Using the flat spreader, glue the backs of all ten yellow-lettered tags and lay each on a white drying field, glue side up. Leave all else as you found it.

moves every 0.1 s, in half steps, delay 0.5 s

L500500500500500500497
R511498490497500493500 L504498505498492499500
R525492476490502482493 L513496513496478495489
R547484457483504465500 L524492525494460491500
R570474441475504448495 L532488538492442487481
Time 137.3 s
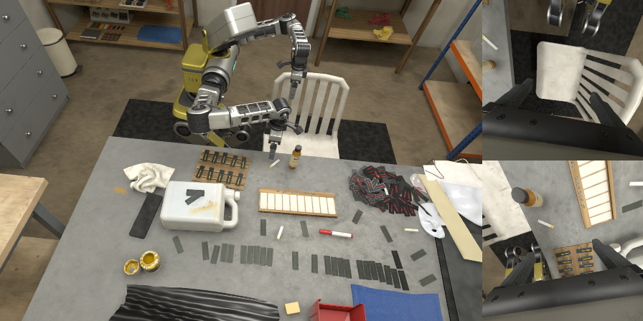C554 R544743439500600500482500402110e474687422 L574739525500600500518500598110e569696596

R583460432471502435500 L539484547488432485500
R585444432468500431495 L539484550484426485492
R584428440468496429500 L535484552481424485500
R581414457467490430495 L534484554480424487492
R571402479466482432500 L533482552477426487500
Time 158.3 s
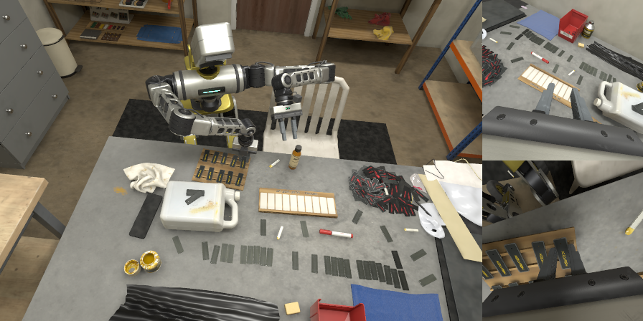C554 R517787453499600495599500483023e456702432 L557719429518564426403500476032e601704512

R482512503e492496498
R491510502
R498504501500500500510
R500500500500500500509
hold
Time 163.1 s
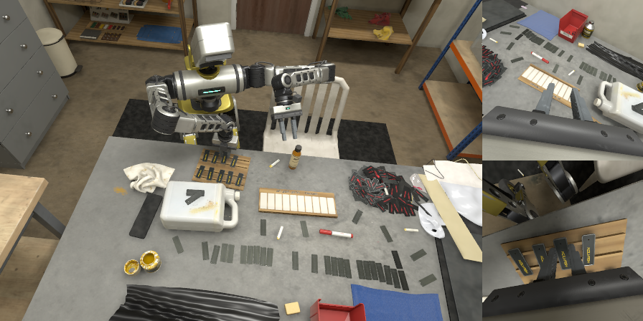C554 R494788459499600495598500482023e443696428 L557719429518564426403500476032e601704512

R521512494500502500500
R509510497
R502504499500500500510
R500500500500500500509
hold
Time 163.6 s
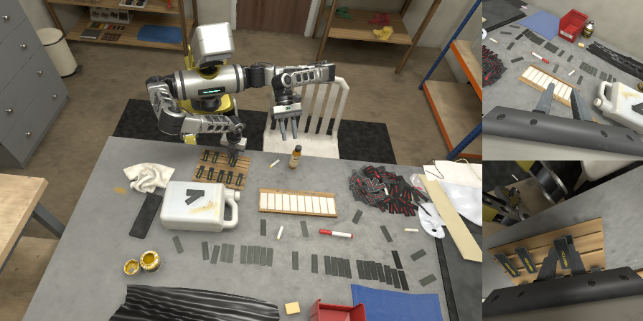C554 R505786456498600495597500474023e448697430 L557719429518564426403500476032e601704512

hold
hold
R500502500
R500504500
R500504500
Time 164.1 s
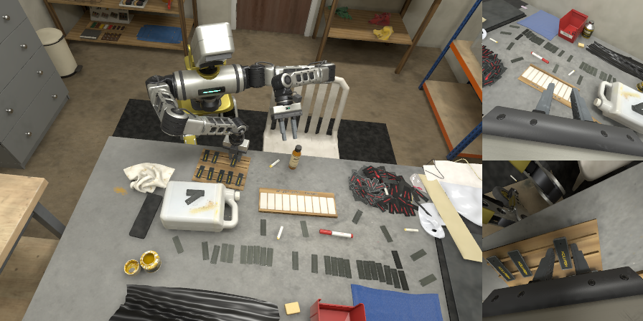C554 R506788455498600495596500473032e450699430 L557719429518564426403500476032e601704512

hold
hold
R500500500500500500468
hold
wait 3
R500492500
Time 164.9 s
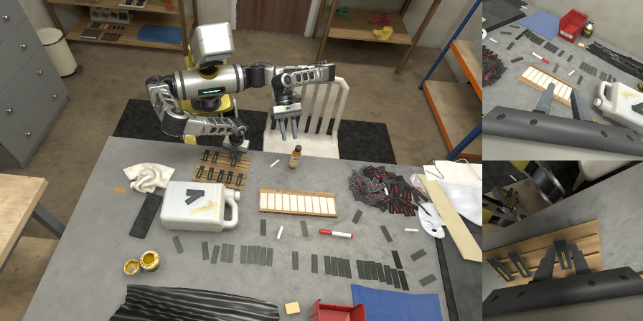C554 R506789455498600495596500473032e450700430 L557719429518564426403500476032e601704512

R498482501e495482503
R489476503
R480476504500498500500
R469484507
R460494509500498500500
R449500510
R440500512500498500500
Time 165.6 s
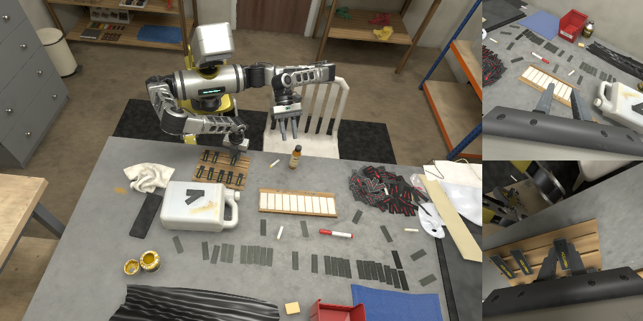C554 R506787455498600495596500473023e450698430 L557719429518564426403500476032e601704512

R442500512
R451502511e471486500
R462510510501498502500
R473518507
R484520504
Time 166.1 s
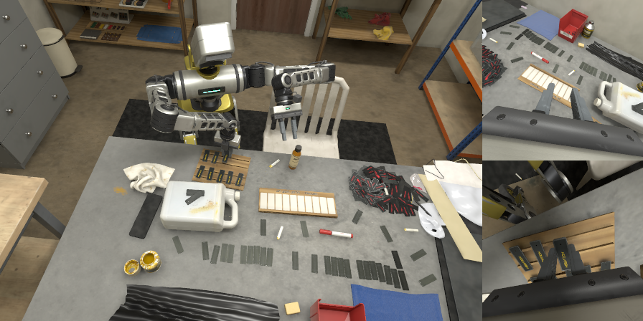C554 R497783457499600495597500475023e442694429 L557719429518564426403500476032e601704512

R494518500
R498512501
R500504500499500498510
R500500500498500499509
R500500500500500500500
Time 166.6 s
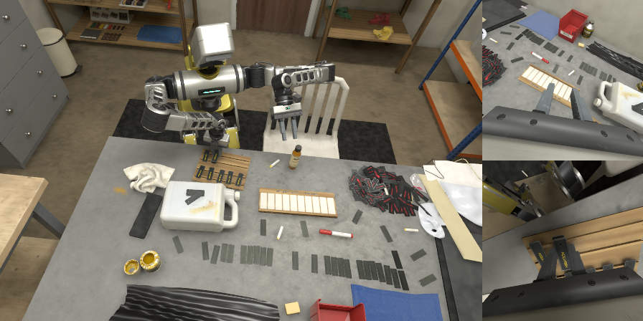C554 R484786460498600495597501476023e435692428 L557719429518564426403500476032e601704512

hold
hold
R500502500
R500504500
hold
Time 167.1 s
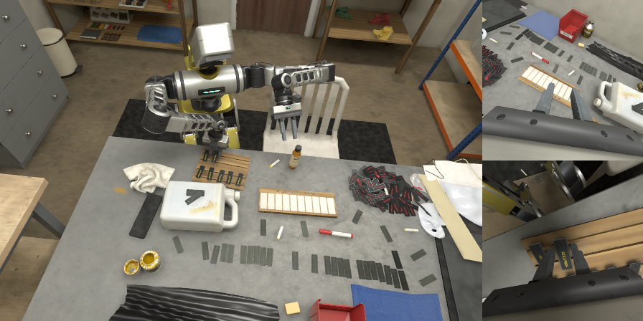C554 R484788460499600494597500476032e435694427 L557719429518564426403500476032e601704512

hold
hold
R500500500500500500468
hold
hold
hold
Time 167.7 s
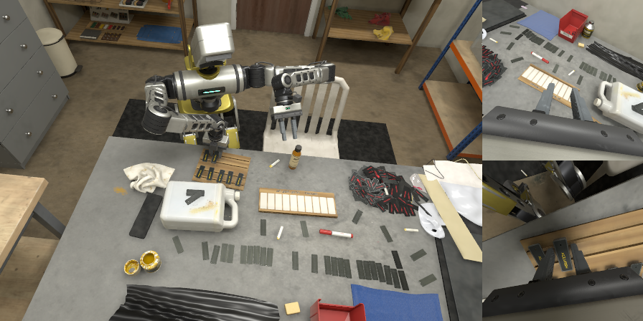C554 R484789460499600495597500476032e436694427 L557719429518564426403500476032e601704512

R498496499500498500500
R496486501500496500500
R487484502500496500500
R474490505500494500500
R464498508500492500500
R459500511500492500500
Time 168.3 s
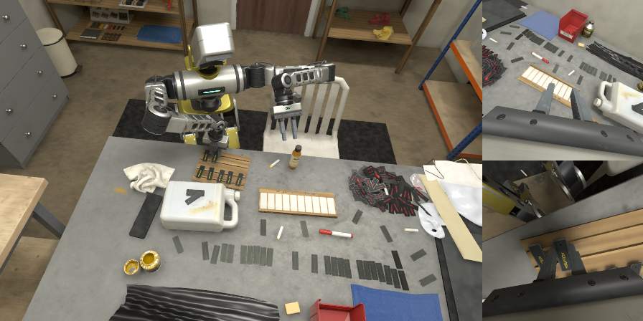C554 R484789460499600495597500476024e436694427 L557719429518564426403500476032e601704512

R462504508499494502500
R474510505499496502500
R486512504
hold
R500502500500500500510
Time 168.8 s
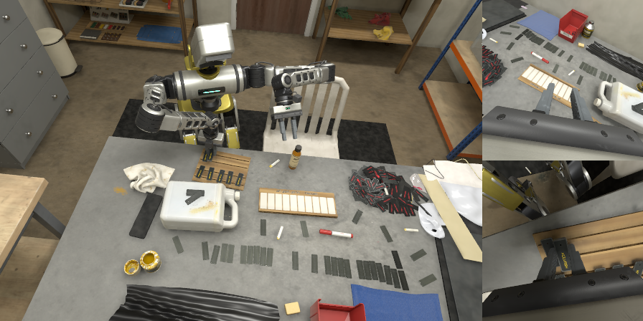C554 R477786461499600494598500482024e431692427 L557719429518564426403500476032e601704512

R500500500501500498508
hold
R500500500500500500500
hold
R501504498
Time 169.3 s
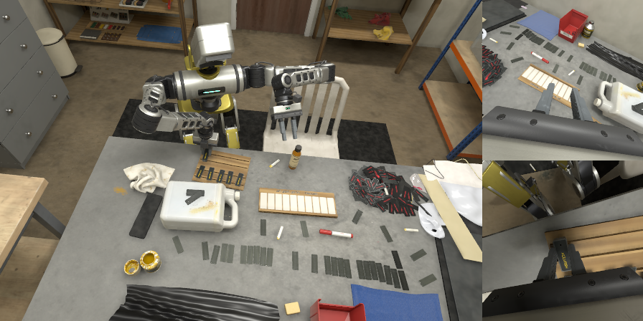C554 R472788462499600494599500485024e428692427 L557719429518564426403500476032e601704512

hold
R500502500
hold
hold
R500500500500500500469
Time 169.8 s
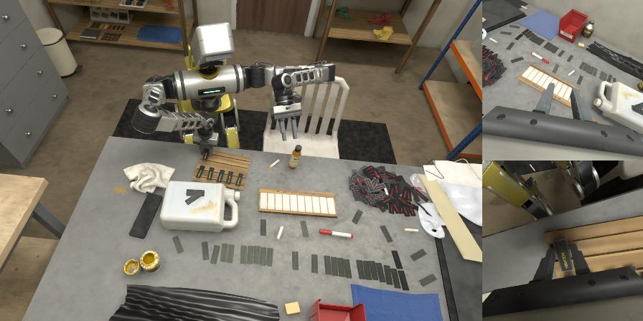C554 R472788462499600494599500485032e427693426 L557719429518564426403500476032e601704512

hold
hold
hold
R500496500
R501486498500502500500e496484505
R498478491500504500500
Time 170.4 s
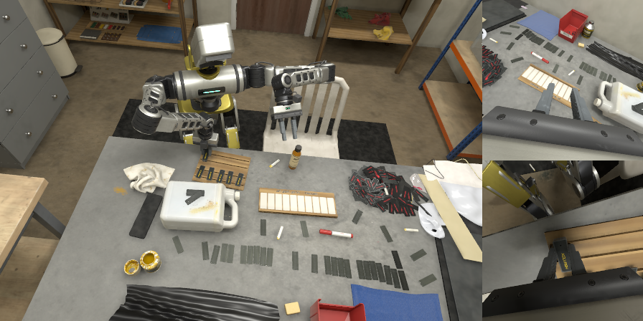C554 R472789462499600494599500485024e427693426 L557719429518564426403500476032e601704512

R496474484500506500500
R495480474500506500500
R492490462500506500500
R489498453500506500500
R488500442500508500500
R487502440500508500500
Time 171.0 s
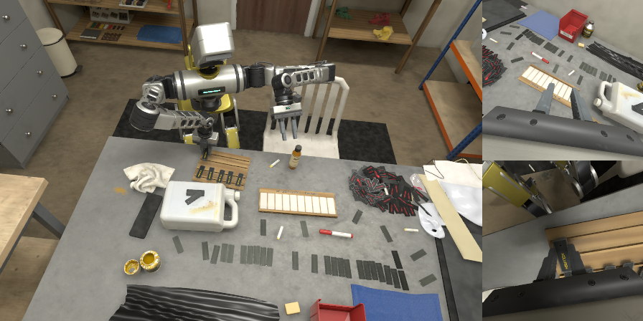C554 R472785461499600494599500483024e426690427 L557719429518564426403500476032e601704512

R487502444499506502500
R490506455499506502500
R493514467e490506499
R496518478e499508498
R499520489498502499500e504512495
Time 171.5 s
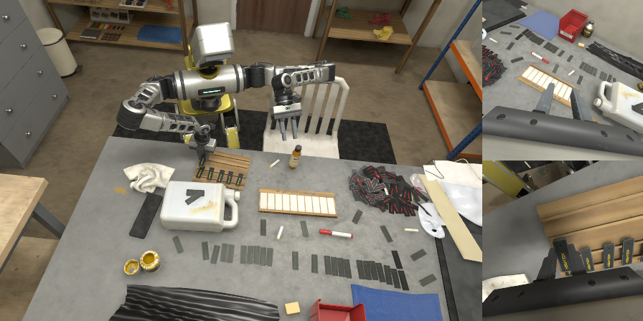C554 R470783448499600495597500476024e415690428 L557719429518564426403500476032e601704512

R499516498e501506496
hold
R502500501500500500510
R502500501502500501508
R500500500
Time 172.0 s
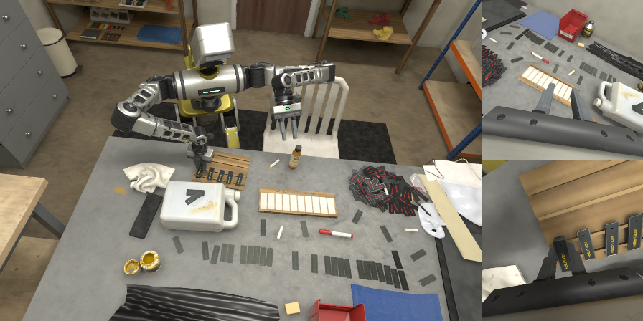C554 R468786439498600495596501473024e410692427 L557719429518564426403500476032e601704512

hold
R500502500
R500504500
R500504500
hold
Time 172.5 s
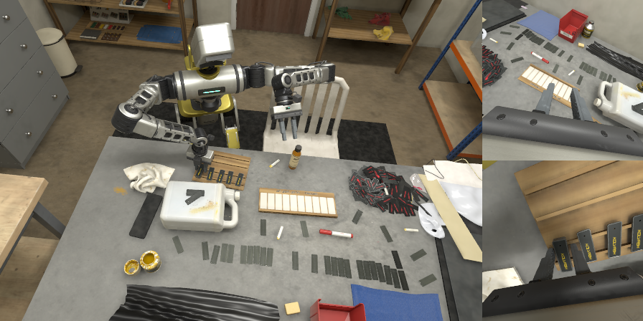C554 R468788439498600495596501472032e410693427 L557719429518564426403500476032e601704512

hold
R500500500500500500468
hold
hold
hold
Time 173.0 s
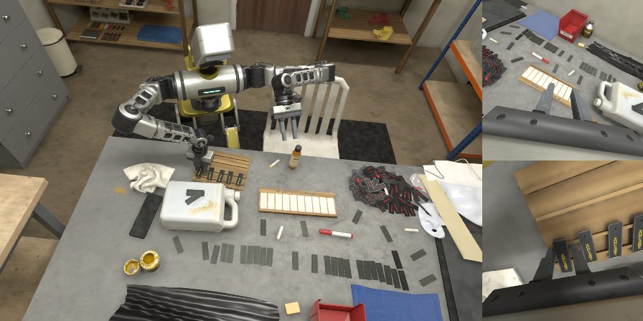C554 R468789439498600495596501472032e410693427 L557719429518564426403500476032e601704512

hold
R502492499500496500500
R509484498500492500500
R520486496500492500500
R533494493498490499500
R540500493500490500500
R542502492500490500500
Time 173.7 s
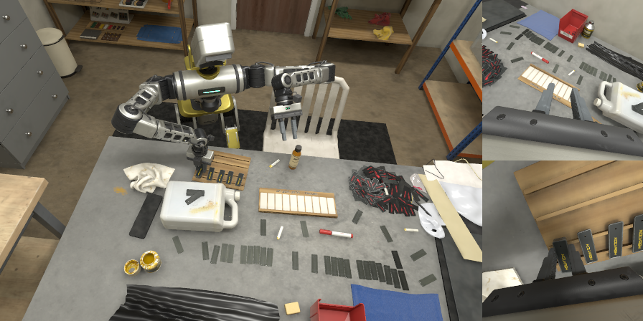C554 R468789439498600495596501472024e410693427 L557719429518564426403500476032e601704512

R531508493501492498500
R520512496499494498500
hold
R502502501500500500510
R500500500500500500508
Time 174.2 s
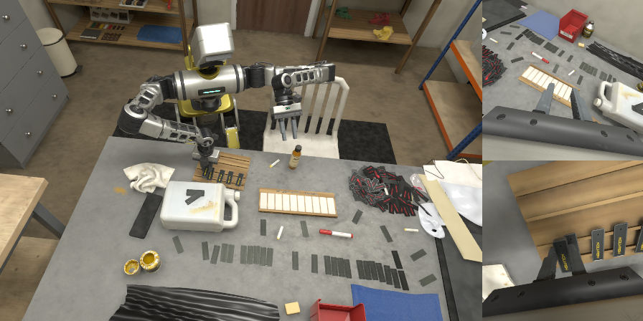C554 R475786437498600495598501481024e415693426 L557719429518564426403500476032e601704512

hold
R500502500
R500506500
hold
hold
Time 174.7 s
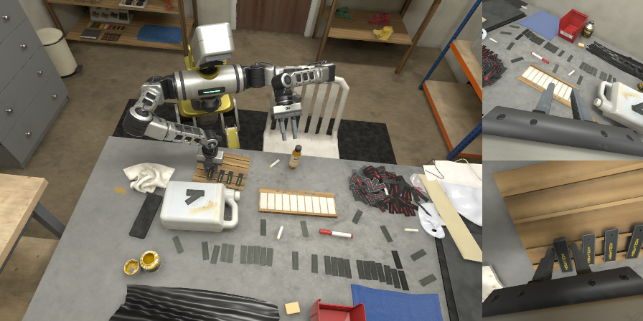C554 R479788437499600495599500485034e420695425 L557719429518564426403500476032e601704512

R500500500500500500468
hold
hold
hold
R501500498
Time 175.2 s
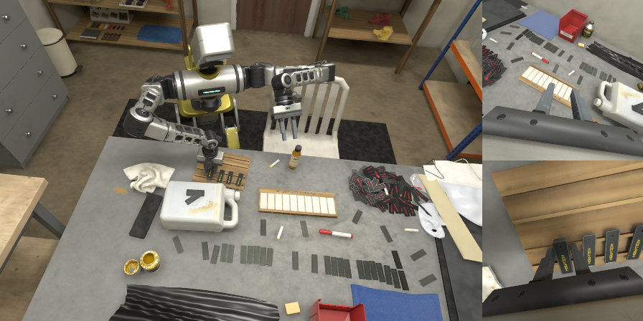C554 R479789437499600494599500485032e420696425 L557719429518564426403500476032e601704512

R502492499500502500500e503490503
R509484498500504500500
R523486494500506500500
R534494491500508500500
R543500490500508500500
R545502488500506500500
R534506491500506500500
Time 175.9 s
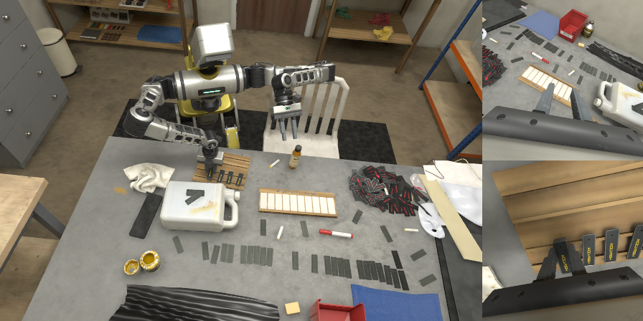C554 R479788436499600494599500484024e420695425 L557719429518564426403500476032e601704512

R518512495
R509510497
R502504499500500500510
R500500500500500500508
hold
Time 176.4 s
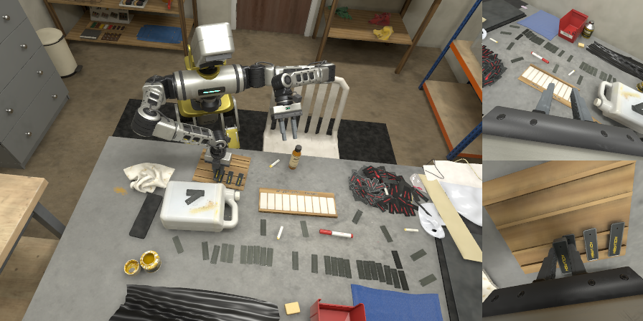C554 R489786434498600495598500478024e428696425 L557719429518564426403500476032e601704512

hold
hold
R500502500
R500506500
hold
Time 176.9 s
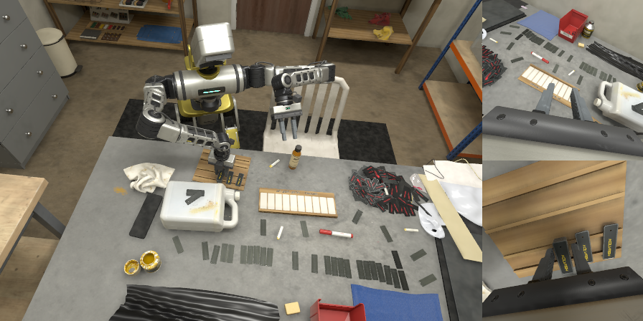C554 R491788433498600495597500477034e430697425 L557719429518564426403500476032e601704512

hold
R500500500500500500468
hold
hold
hold
hold
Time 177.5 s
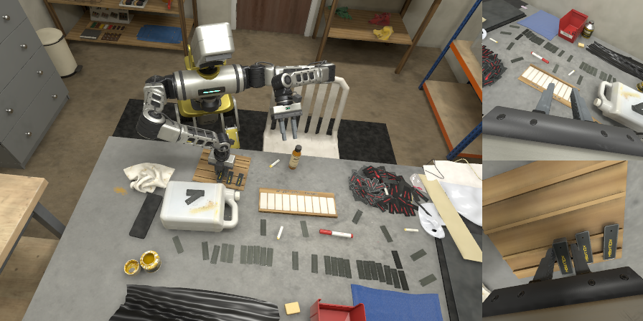C554 R491789433499600495597500477032e430698425 L557719429518564426403500476032e601704512

R502492499
R507484498500498500500e503490503
R518486497500496500500e513492504
R528494496500494500500e524502503
R537498494e529508502
R538502492500496500500e530510503
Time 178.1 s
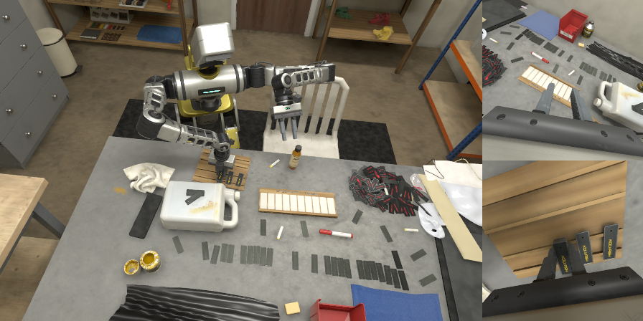C554 R491789433498600495597500477024e430698425 L557719429518564426403500476032e601704512

R529508494500496500500
R518512497
R509508498
R502504501500500500510
R500500500500500500508
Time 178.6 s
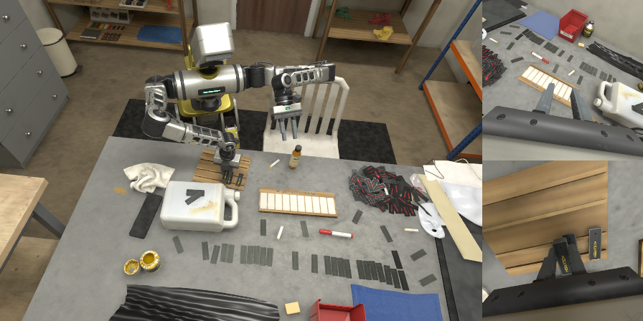C554 R497786432499600495598500480024e435697426 L557719429518564426403500476032e601704512

hold
hold
hold
R500504500
R500506500
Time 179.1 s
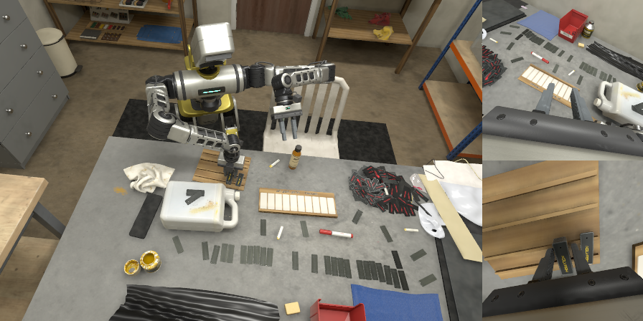C554 R501788432498600495598501481032e439700426 L557719429518564426403500476032e601704512

hold
hold
R500502500500500500468
hold
hold
hold
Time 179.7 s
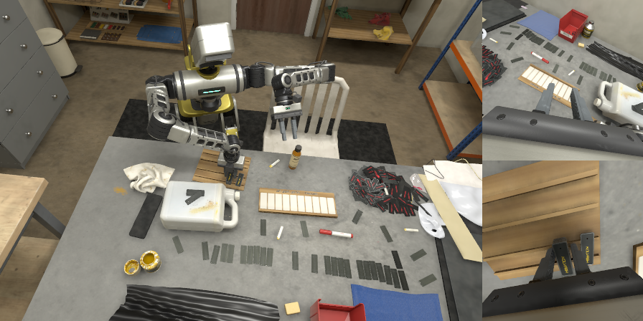C554 R501789432499600495598500481032e439700426 L557719429518564426403500476032e601704512

R500500500
R502492499500502500500
R507484498500504500500
R520486496500506500500
R533494493500506500500
R540500491500508500500
R542502492500508500500
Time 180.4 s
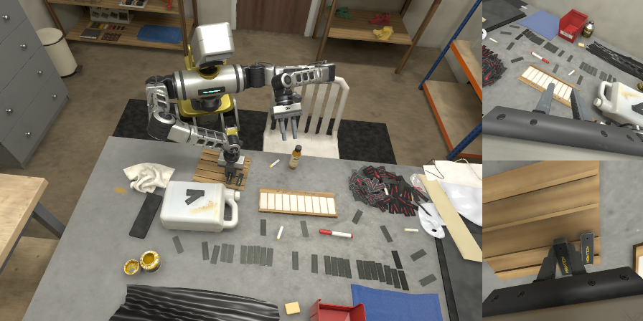C554 R501788432498600495598501481024e439700426 L557719429518564426403500476032e601704512

R533506493e531508509
R520512496498502499500
R507508498499502498500
R502504501501502498510
R500502500500500500508
